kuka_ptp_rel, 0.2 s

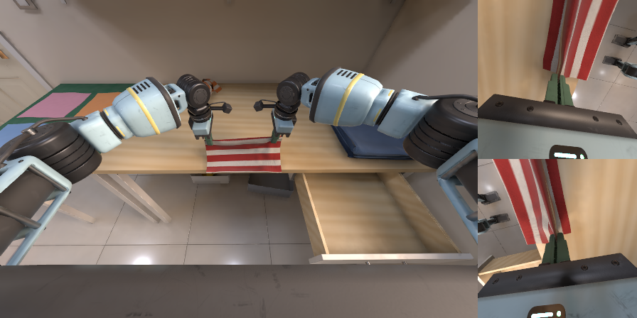R joints 116 23 -98 70 92 -75 -43, 627 -134 877, 8 8 -99, 100 1 8, 2. L joints 105 20 -80 70 77 -86 -41, 618 110 874, 7 -7 -100, -100 0 -7, 3. Torso joints 407. Base. Head 0 52. Camera 189 0 1306, 62 0 -78, 0 -100 0

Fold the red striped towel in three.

R: PTP_REL {A1 -1.50, A2 -1.92, A3 0.25, A4 -4.44, A5 0.43, A6 -0.02, A7 -2.56}
R: GRIP(0.0)
L: PTP_REL {A1 -0.68, A2 -1.79, A3 -0.06, A4 -4.46, A5 0.17, A6 0.55, A7 -2.58}
L: GRIP(0.0)
